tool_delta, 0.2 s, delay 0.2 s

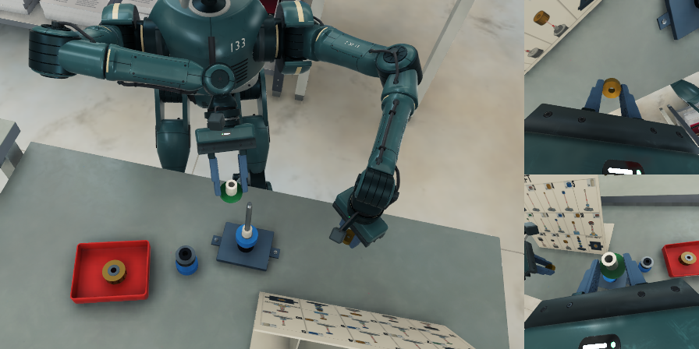R -8 790 468, 14 64 -76, -98 0 -19, 41. L 254 922 434, 0 100 1, -55 -1 84, 29. Base. Camera 1037, 6 84 53, 100 -7 0

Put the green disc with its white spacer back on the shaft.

R510466522501500501493 L500500500500500500491 B500500500
